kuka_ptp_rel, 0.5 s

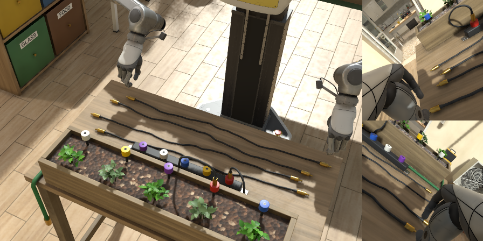R joints 11 64 -48 137 10 -72 71, 473 -290 72, 3 -2 -100, 100 1 3, 12, tips 16 31 122, 18 71 124, 7 47 80, -11 43 71. L joints 1 81 -39 131 14 -57 82, 472 422 74, 3 2 -100, -98 -19 -3, 12, tips 16 -31 122, 18 -71 124, 7 -47 80, -11 -43 71. Torso joints 743. Base. Camera 1452 369 1097, -62 -29 -72, -43 90 1

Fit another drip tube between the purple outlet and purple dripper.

R: PTP_REL {A1 0.42, A2 -3.58, A3 -1.58, A4 -4.95, A5 -2.12, A6 1.95, A7 -0.97}
R: GRIP(11.9)
L: PTP_REL {A1 0.99, A2 -2.78, A3 -2.29, A4 -5.12, A5 -1.45, A6 6.11, A7 -5.27}
L: GRIP(12.0)
